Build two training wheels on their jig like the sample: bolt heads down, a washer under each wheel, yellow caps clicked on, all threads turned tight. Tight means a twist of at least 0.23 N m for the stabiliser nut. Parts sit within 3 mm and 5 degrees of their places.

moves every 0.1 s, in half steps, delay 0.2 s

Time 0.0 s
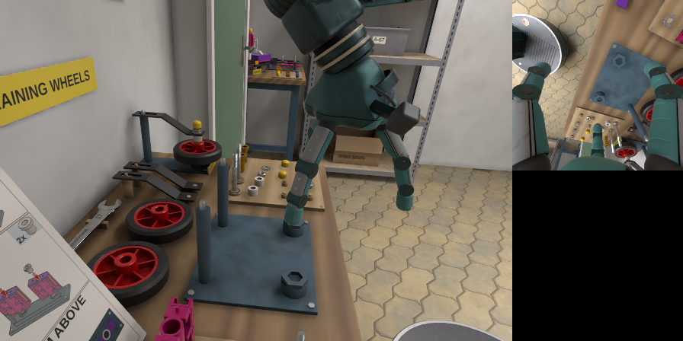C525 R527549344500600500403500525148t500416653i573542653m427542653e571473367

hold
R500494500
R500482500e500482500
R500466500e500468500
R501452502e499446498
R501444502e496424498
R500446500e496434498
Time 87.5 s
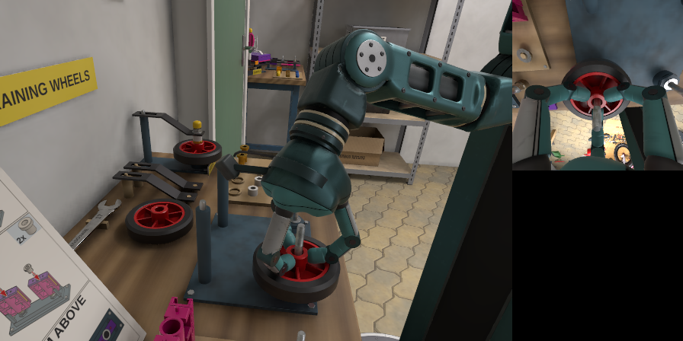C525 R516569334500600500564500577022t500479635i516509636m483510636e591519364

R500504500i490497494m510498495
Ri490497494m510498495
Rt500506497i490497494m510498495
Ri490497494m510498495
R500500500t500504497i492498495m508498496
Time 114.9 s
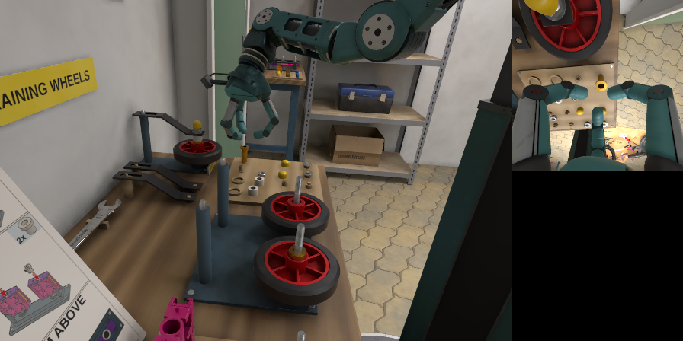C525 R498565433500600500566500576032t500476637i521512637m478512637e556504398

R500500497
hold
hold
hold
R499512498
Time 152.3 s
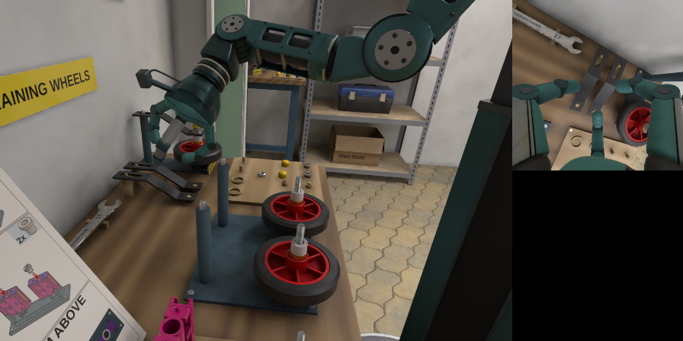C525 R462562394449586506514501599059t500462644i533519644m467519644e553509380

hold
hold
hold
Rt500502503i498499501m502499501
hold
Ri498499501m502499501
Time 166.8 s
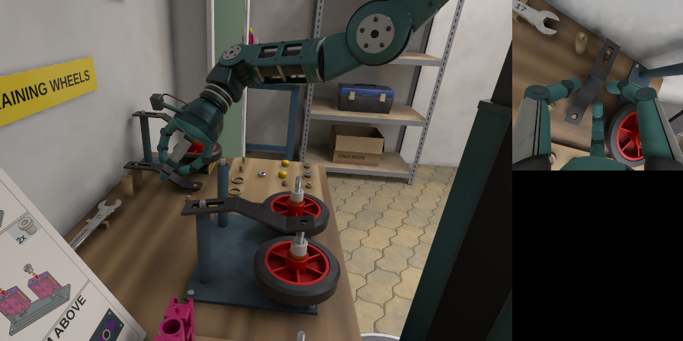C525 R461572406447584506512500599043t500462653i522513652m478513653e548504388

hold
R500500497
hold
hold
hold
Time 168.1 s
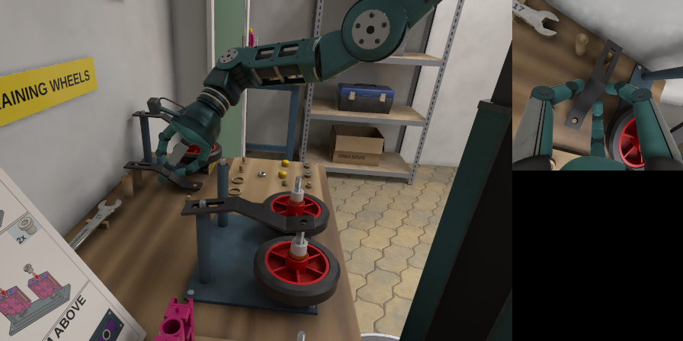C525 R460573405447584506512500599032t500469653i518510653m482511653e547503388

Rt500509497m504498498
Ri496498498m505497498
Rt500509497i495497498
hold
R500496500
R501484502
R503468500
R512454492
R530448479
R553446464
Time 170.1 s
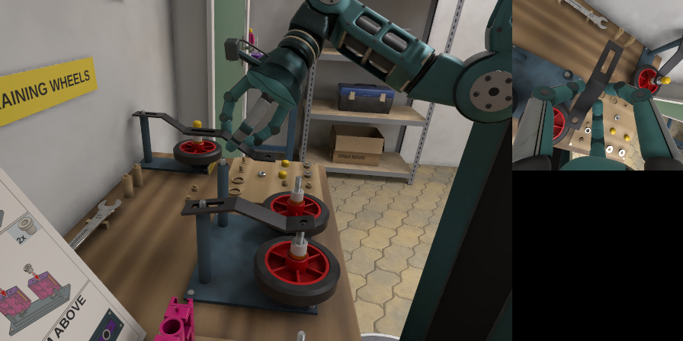C525 R497545382447584507512500599030t500470653i517510652m482510653e585519366

R522518486
R506520498
hold
hold
hold
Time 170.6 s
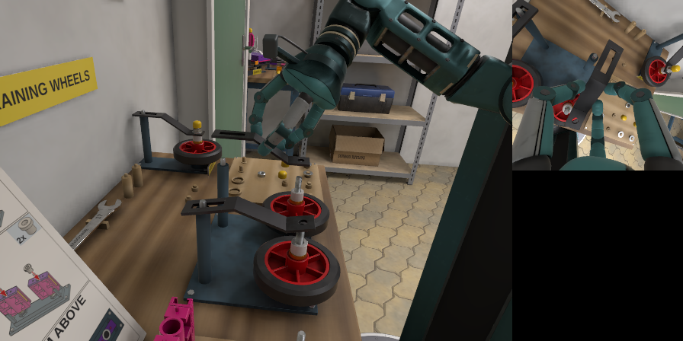C525 R507544375447585506511500599030t500470653i517510652m482510653e595519361

hold
hold
hold
R499504487498500501500
R497508476497498503500
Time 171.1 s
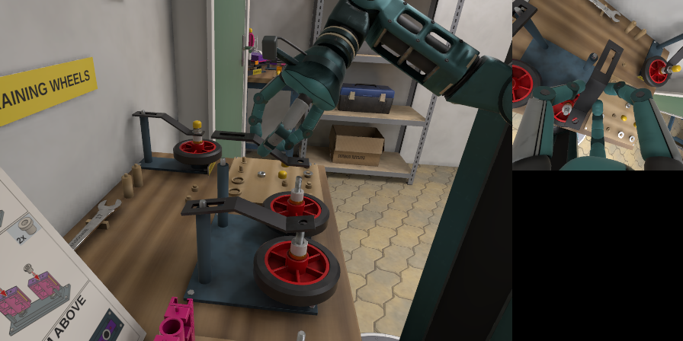C525 R507545375447585506511500599030t500470653i517510652m482510653e595519361

R499514474
R500514482497498503500
R501510492
hold
hold
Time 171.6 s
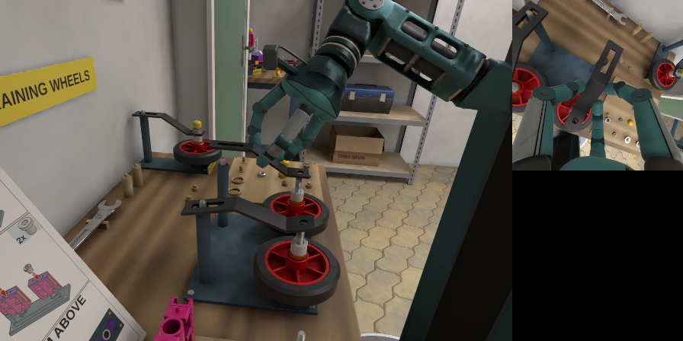C525 R507547370446584503510502599030t500470653i517510652m482510653e597519360

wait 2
R502500499499500498500
R500502500500500497500
R500504500
R499506498
R500508500
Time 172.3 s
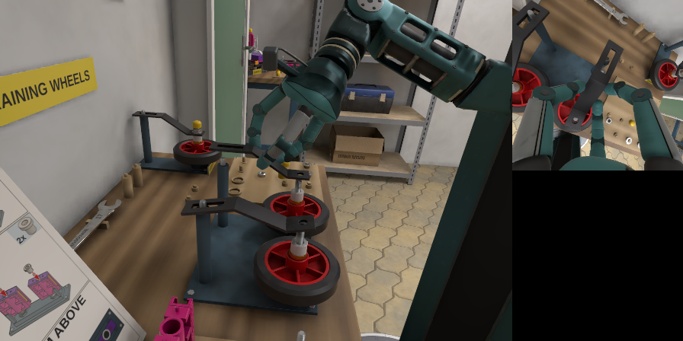C525 R507548370446584503510503599030t500470653i517510652m482510653e597519360

R500510500
R502512499
R502512499
R500510500
R500508500
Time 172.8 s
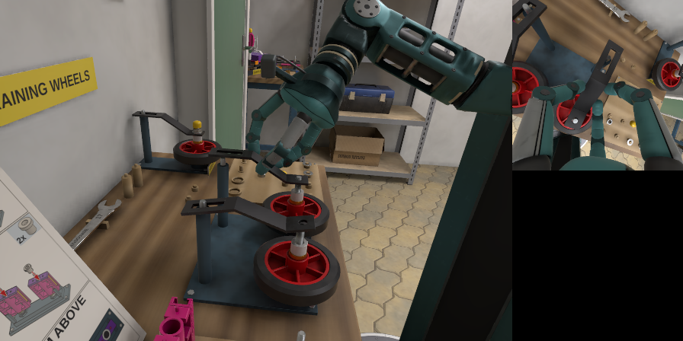C525 R506550370447585503510502599030t500470653i517510652m482510653e598519360

R500510500
R500510500
R500510500
R500510500
hold
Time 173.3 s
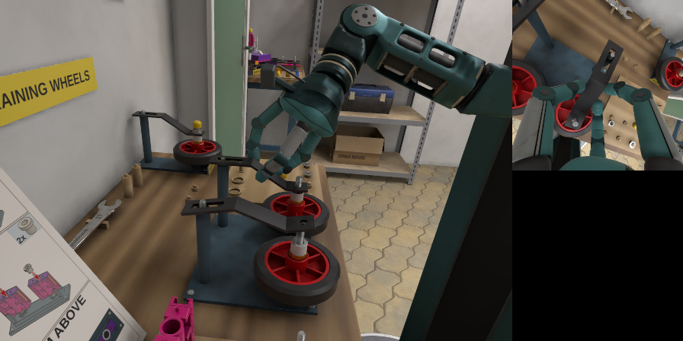C525 R506553370447585503510502599030t500470653i517510652m482510653e598519360

hold
hold
Rt500496499i503501499m497501499
hold
hold
Rt500495500i504502501m496502501
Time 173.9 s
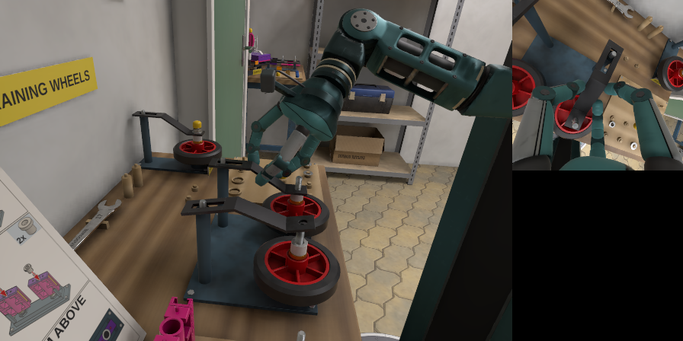C525 R506555370447584503510502599031t500469653i518510652m482510652e599519360

Rt500493501i502501501m498501501
Rt500495501
Rt500498500
hold
Rt500501500
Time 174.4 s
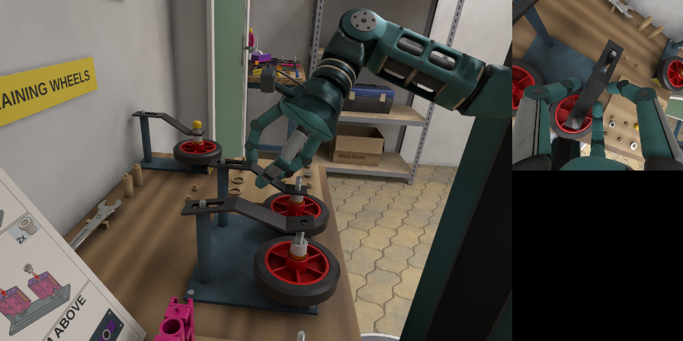C525 R506555370447584503510502599042t500461653i522513652m478512653e599519360

Ri501500500
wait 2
R500496500
R500486500e500484500
R500474500e500472500
R500472500e500470500
R500484500e500482500
R500496500
hold
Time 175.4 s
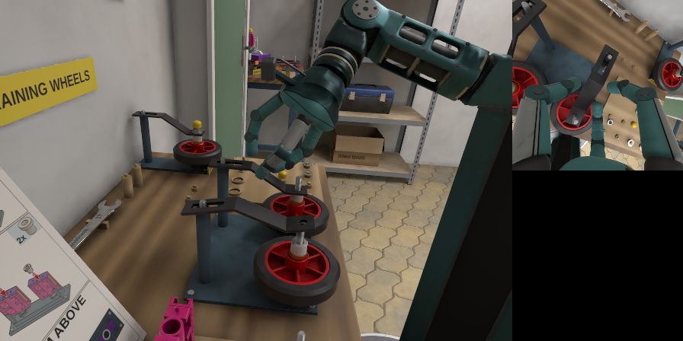C525 R506550370447584503510502599042t500461653i522513652m478512653e598514360

hold
hold
R511498519499502496500t500499494i512507494m487507494
R523500538498506491500t500503489i508504487m492505487
R531512560495512486500t500507485i504503485m495503485
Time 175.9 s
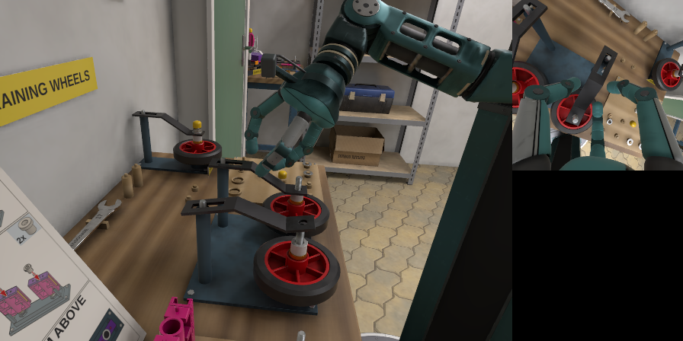C525 R507550370447585503510502599043t500461653i522513652m478513652e599513360

R538526571494516478500t500509490i497498490m503498490
R542536578493518474500t500508494i493496495m507496495
R543540579493520471500i493496499m507496499
R544540581492522470500t500503499m505497499
R544540581493522471500t500504500
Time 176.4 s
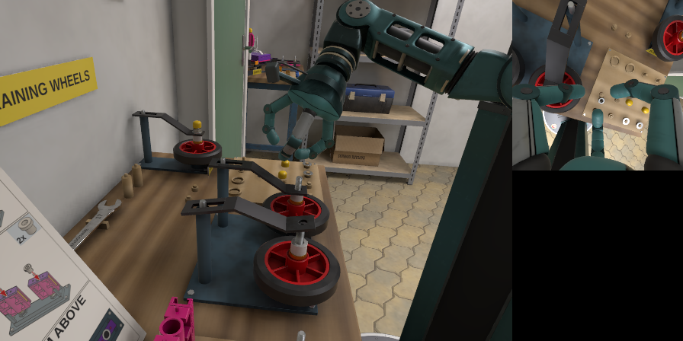C525 R516555387462592504522505597039t500472637i524514637m476514637e594514361

R546540582493520471500t500496501i497499498m503498498
R544540581493520471500t500503500i499500500m501500500
R540540576493518471500
R534540566495516476500
R525540547497512481500
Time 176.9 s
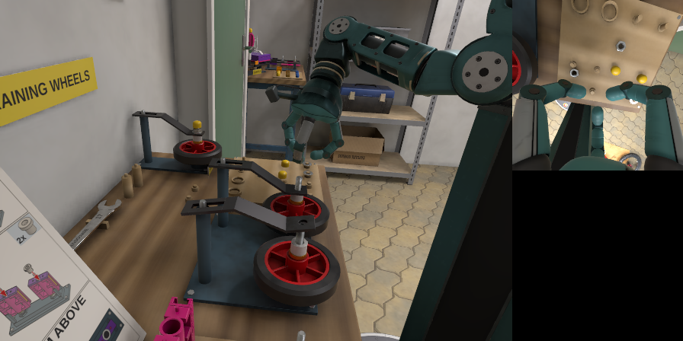C525 R529566408488599502541503591031t500474637i520511636m481511636e585513370

R515536527499510487500
R506522510
R503508503
R500500500500500500500
R499500498
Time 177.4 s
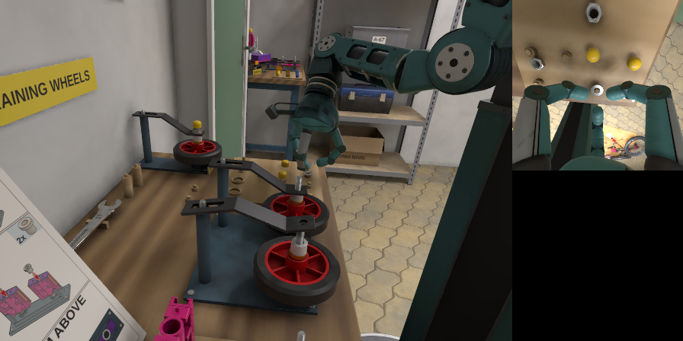C525 R534575417500600500549500587029t500477637i520511637m480511636e580512378

hold
hold
hold
R499510498
R499522498500498500500
R497526500
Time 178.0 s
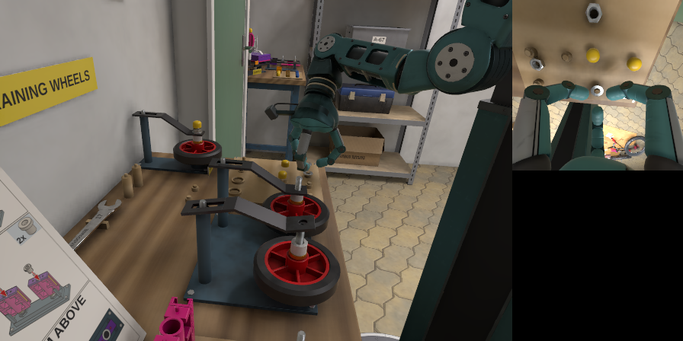C525 R534575417500600500549500587029t500477637i520511637m480511636e580512379

R498520501
R500512500
hold
hold
hold
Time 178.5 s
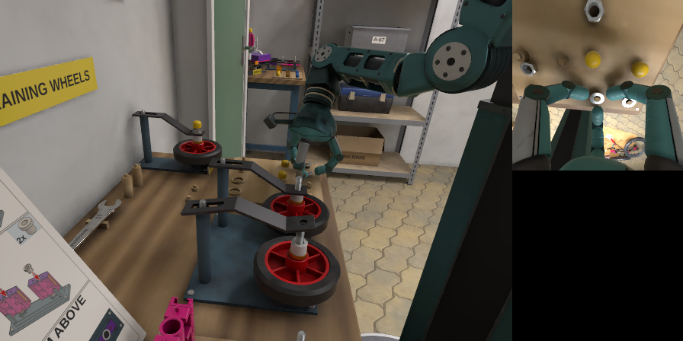C525 R533580417500600500548500588029t500477637i520511637m480511636e579512379

Rt500504500i496497500m504498500
hold
Rt500504500i495497500m504498500
Rt500504500i495497500m504497500
Rt500504500i495497500m504498500
Rt500504500i495497500m504497500
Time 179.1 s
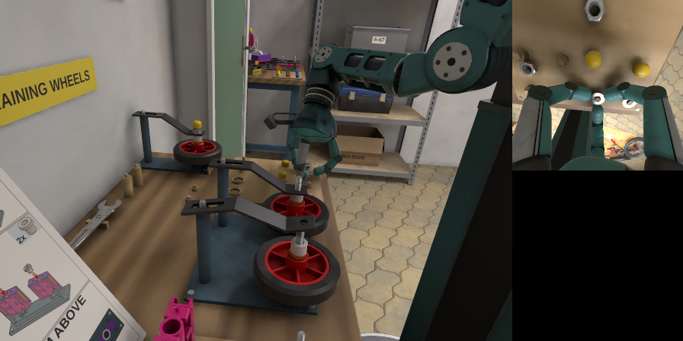C525 R533580417500600500548500588021t500481637i516509637m484510636e579512379

R500500500t500500499i499499499m501499499
Rt500501498i496498496m504498497
Rt500502497i495497495m505497496
Ri495497497
R500492500
